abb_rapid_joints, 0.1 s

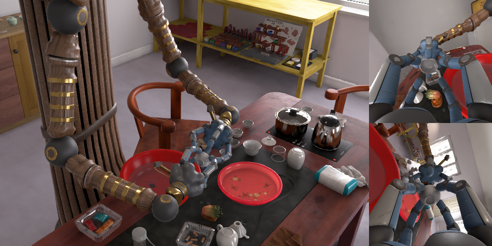R joints 91 22 -89 86 110 -92 -27, 536 -168 221, 2 100 -2, 92 -1 40, 51, tips 0 -35 178, 33 0 178, 0 36 179, -38 0 178. L joints 69 24 -104 92 114 -55 18, 531 -116 219, 0 -100 -2, -93 -1 37, 71, tips 0 45 179, 46 0 179, 0 -46 179, -45 0 179. Torso joints 479. Base. Camera 955 -1294 1108, -34 78 -52, 91 41 2
T_ROB_R: MoveAbsJ [90.8,21.9,-88.7,85.9,110.4,-92.3,-26.9], vmax, fine, tool0;
T_ROB_R: g_MoveTo 50.9;
T_ROB_R: Set_thumb [0.0,-34.6,178.5];
T_ROB_R: Set_index [33.2,-0.1,178.3];
T_ROB_R: Set_middle [-0.1,35.9,178.5];
T_ROB_R: Set_ring [-37.6,0.2,178.1];
T_ROB_L: MoveAbsJ [68.7,23.7,-103.5,91.7,114.2,-55.3,18.0], vmax, fine, tool0;
T_ROB_L: g_MoveTo 71.4;
T_ROB_L: Set_thumb [0.0,44.6,178.8];
T_ROB_L: Set_index [45.5,-0.3,179.1];
T_ROB_L: Set_middle [-0.2,-46.4,179.0];
T_ROB_L: Set_ring [-44.8,0.0,179.3];
Set_torso [479.1];
Set_base [0.0,0.0,0.0];

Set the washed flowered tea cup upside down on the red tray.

T_ROB_R: MoveAbsJ [91.4,22.3,-89.9,88.3,106.4,-88.7,-28.6], vmax, fine, tool0;
T_ROB_R: g_MoveTo 36.5;
T_ROB_R: Set_thumb [0.0,-29.6,176.8];
T_ROB_R: Set_index [27.0,0.0,175.9];
T_ROB_R: Set_middle [-0.1,28.8,176.0];
T_ROB_R: Set_ring [-31.5,0.0,175.7];
T_ROB_L: MoveAbsJ [73.3,27.4,-109.3,95.9,111.4,-50.9,20.4], vmax, fine, tool0;
T_ROB_L: g_MoveTo 72.4;
T_ROB_L: Set_thumb [0.0,45.2,178.8];
T_ROB_L: Set_index [45.2,-0.3,179.0];
T_ROB_L: Set_middle [-0.2,-45.8,179.0];
T_ROB_L: Set_ring [-45.7,0.0,179.3];
Set_base [-0.1,0.0,0.0];
